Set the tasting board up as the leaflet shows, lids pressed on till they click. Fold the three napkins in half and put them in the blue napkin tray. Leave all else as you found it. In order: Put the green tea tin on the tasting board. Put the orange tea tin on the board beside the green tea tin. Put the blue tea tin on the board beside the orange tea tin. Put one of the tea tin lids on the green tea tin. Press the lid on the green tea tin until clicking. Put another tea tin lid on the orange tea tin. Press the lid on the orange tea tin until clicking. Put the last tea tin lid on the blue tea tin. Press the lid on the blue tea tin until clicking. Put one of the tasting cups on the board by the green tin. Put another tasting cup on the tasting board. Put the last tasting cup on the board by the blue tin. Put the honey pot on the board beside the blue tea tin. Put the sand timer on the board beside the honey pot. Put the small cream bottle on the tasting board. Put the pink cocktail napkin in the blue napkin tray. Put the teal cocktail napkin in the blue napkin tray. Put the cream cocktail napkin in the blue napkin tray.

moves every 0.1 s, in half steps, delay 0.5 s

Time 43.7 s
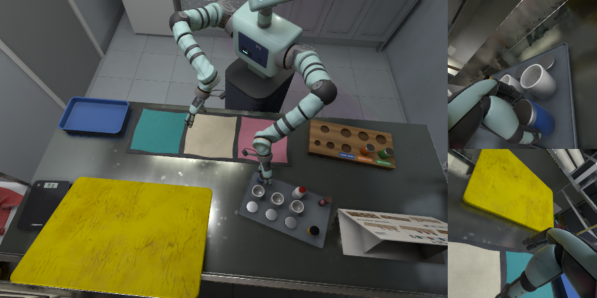C564 R479716392500600500431500428081t513490603i518589604m503590605e462661476 L553752333500600500466501594041t512489604i518435605m503435605e598663384

L499448504
L504438505500502500500
L521438509500504500500
L540446515500506500500
L564466523500508500500
L582484528501512498500
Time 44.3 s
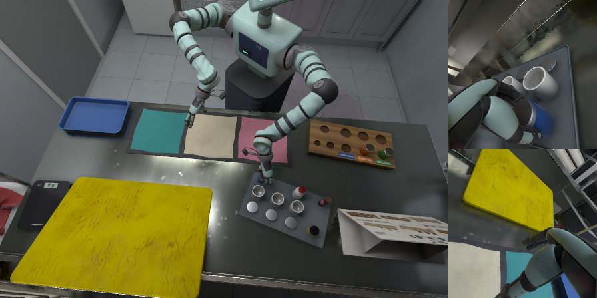C564 R479716392500600500431500428081t513490603i518589604m503590605e462661476 L553747333500600500466501594041t512489605i518436605m503436605e600660385

L591494530501514498500
L591496532500514500500
L590496534500512500500
L589494533501512498500
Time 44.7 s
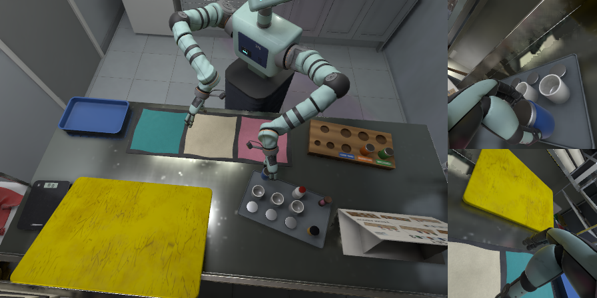C564 R478716392500600500431500428081t513490603i518589604m503590605e462661476 L559736335500600499470501595041t512489605i518436605m503436605e615657388

L590494531501514498500
L591496532501514498500
L591496532501512498500e572576579
L591494532501512498500e557562584
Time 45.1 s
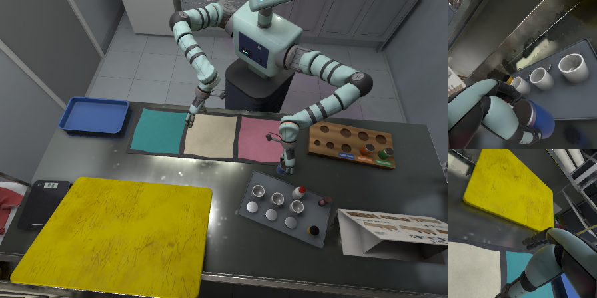C564 R479716392500600500431500428081t513490603i518589604m503590605e462661476 L578735342500600499480501598041t512489605i518436605m503436605e642668396

L590494531500508500500e546554586
L589496533500506500500e538544588
L588496535e527544585
L589496536e518558584
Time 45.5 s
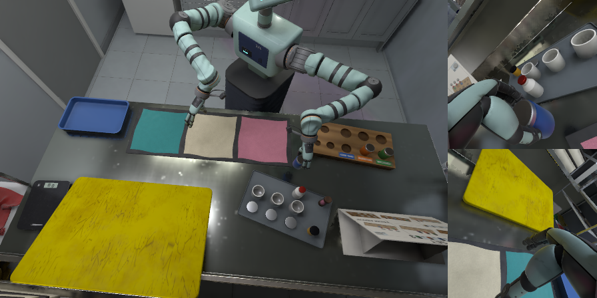C564 R479716392500600500431500428081t513490603i518589604m503590605e462660476 L598735348500600500490500600041t512489605i518436605m503436605e663688412

L589496536e508558578
L588494537
L588496537
L589496536e495534562
